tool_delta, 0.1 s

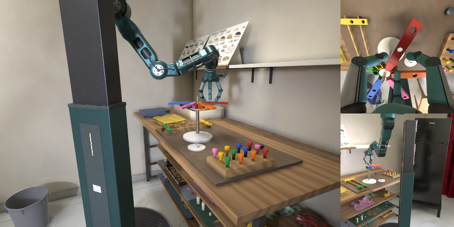R 216 156 1065, 2 100 3, -15 3 -99, 52, tips 0 -34 152, 28 16 153, -32 18 154. Base. Camera 401, -1 21 98, 100 3 0

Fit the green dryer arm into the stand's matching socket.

R486472478499500490499t500499500i500500500m502499499 B500500500
